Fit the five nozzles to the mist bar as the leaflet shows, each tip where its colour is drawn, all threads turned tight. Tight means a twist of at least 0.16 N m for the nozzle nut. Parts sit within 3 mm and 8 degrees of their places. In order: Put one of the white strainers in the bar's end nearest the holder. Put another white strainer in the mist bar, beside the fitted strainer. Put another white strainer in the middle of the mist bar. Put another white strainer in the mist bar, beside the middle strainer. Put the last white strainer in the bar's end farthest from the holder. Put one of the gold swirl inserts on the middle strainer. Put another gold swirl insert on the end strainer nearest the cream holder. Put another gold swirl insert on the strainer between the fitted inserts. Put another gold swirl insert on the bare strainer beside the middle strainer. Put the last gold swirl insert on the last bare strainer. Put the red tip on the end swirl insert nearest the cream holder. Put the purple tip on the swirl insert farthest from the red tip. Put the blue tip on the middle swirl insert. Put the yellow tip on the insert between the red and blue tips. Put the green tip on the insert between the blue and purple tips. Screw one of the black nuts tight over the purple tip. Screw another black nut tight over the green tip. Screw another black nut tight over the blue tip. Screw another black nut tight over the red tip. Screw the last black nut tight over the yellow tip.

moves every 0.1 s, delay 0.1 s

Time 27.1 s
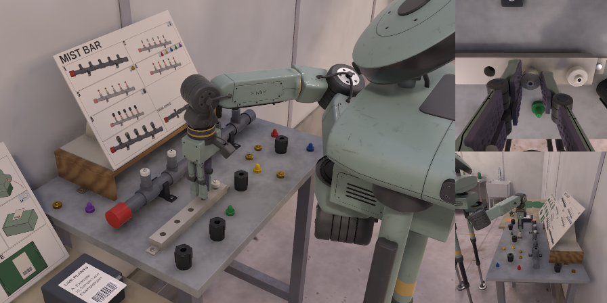C532 R487683507500600500554500584020e569636542

R502456523500502500500
R504464535500503500500
R506475546
R506486551500502500500
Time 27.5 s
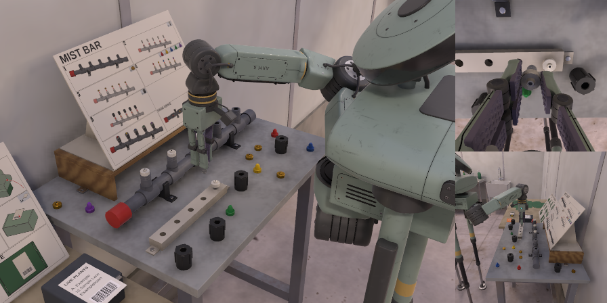C532 R488666516499600500556501583020e572630539

R506492554501502499500e507503500
R506495554501502499500e505502500
R506494555501502500500
R506495555501502500500
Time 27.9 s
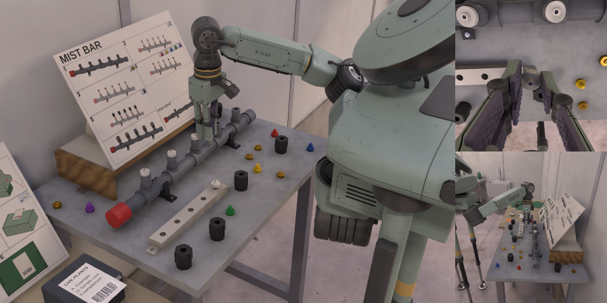C532 R490661537500600499558501581020e574632539

R506496554501502500500
R506497555501502500500
R505500548501502500500
R505504539502502500500
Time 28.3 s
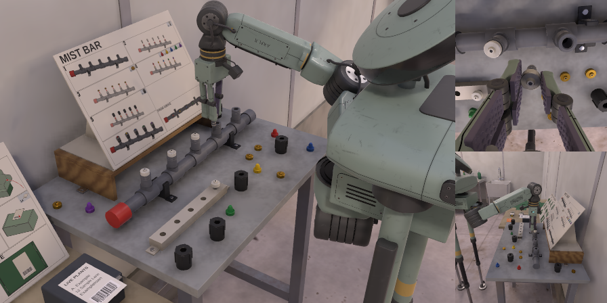C532 R492659560500600498561501579020e573633540

R503506526
R501504512
hold
hold
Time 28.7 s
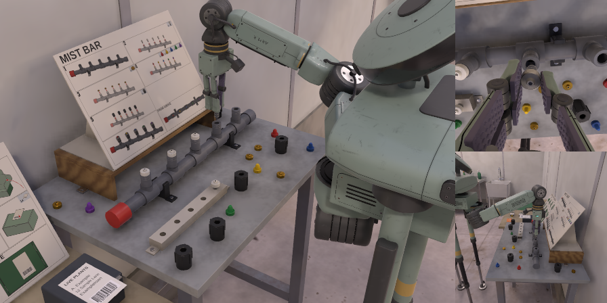C532 R494660571500600500562501578020e571634541

hold
R500509499
R500517499
R500521499
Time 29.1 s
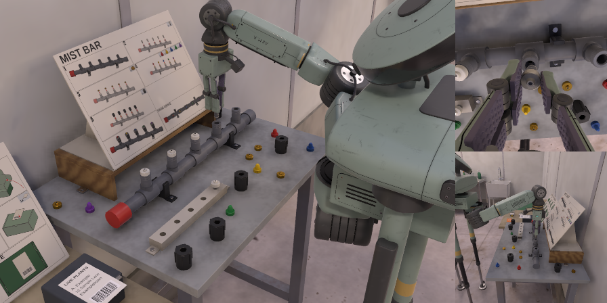C532 R494661571500600500562500578020e572635541

R500519499e506501500
R500516500e507495497
R500511500e505493497
hold
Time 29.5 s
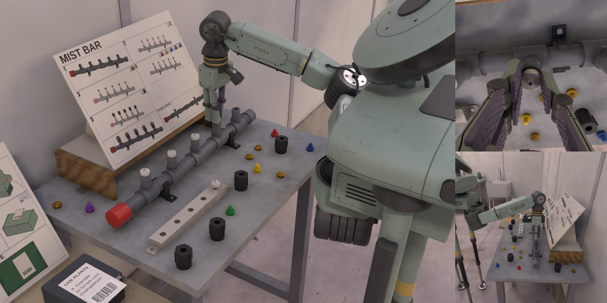C532 R494669571500600500562500578020e574636541

hold
hold
R500501500500500500518
hold
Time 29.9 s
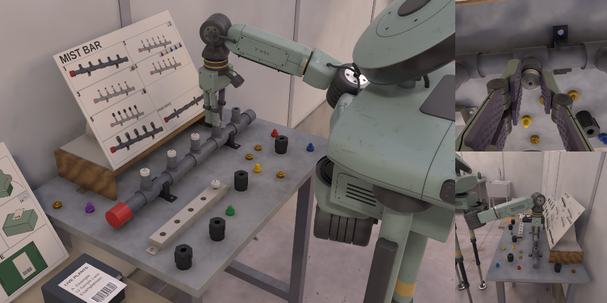C532 R494671571500600500562500578020e575635541

hold
hold
hold
hold
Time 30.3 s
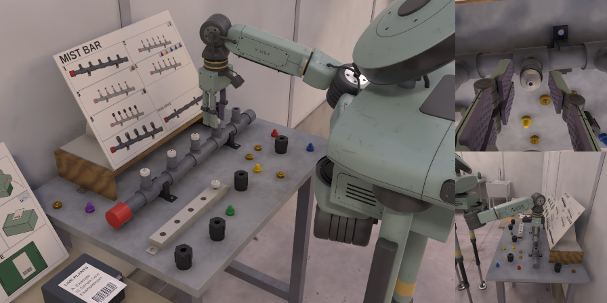C532 R494671571500600500562500578038e575636541

R500497499
R500484497
R500472492
R500477475500498499500
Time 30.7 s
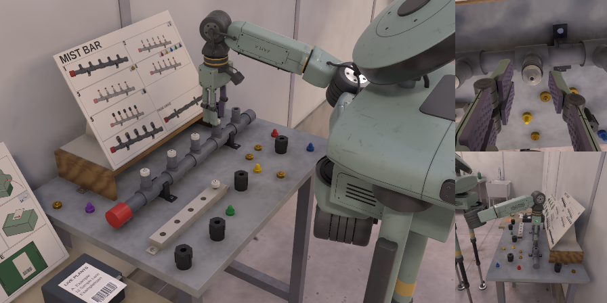C532 R494667570500600500562500578038e575634540

R500492458500497499500
R500508449500497500500
R500517447499498500500
R500522446499498500500
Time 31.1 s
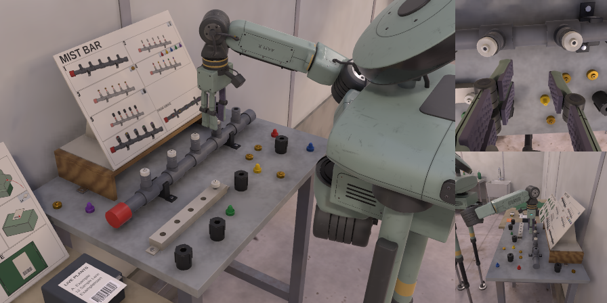C532 R494666550500600501559499581038e579632538

R499523445499497500500e509503499
R500523446499497500500
R500522447499497500500
R500520454
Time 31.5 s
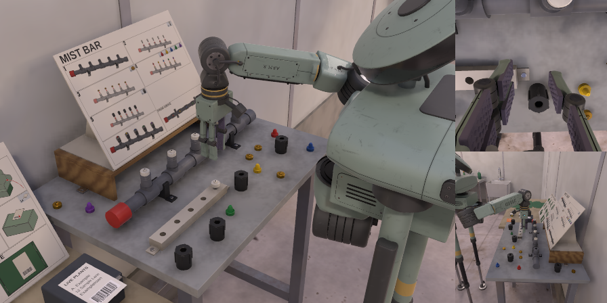C532 R494674531500600501556499583038e581632538

R500515465498498500500
R500509479
hold
hold
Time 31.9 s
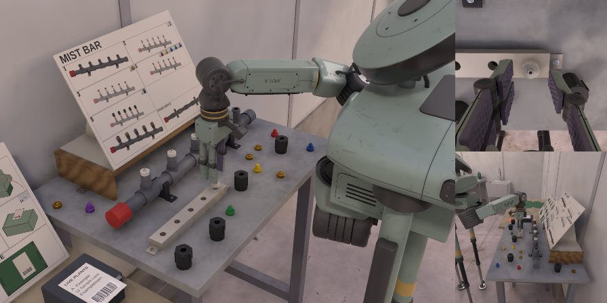C532 R494679518500600500554500584038e581633539

hold
R500508500
R500517500
R501519499
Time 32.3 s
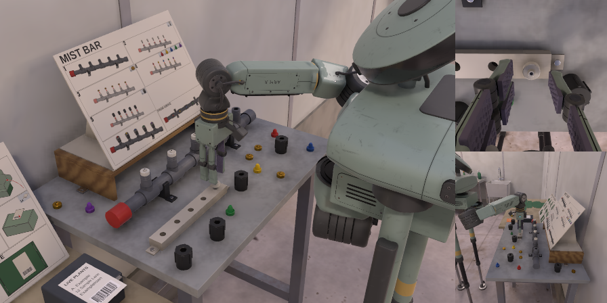C532 R494681518500600499554500584038e581634539

R501515500
R500508500
R500503500
hold
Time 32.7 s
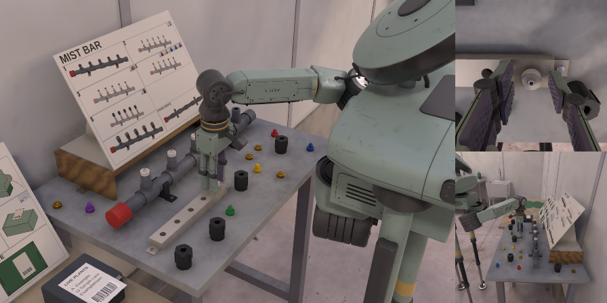C532 R494686518500600499554500584038e581637540

hold
R500500500500500500475
hold
hold
hold
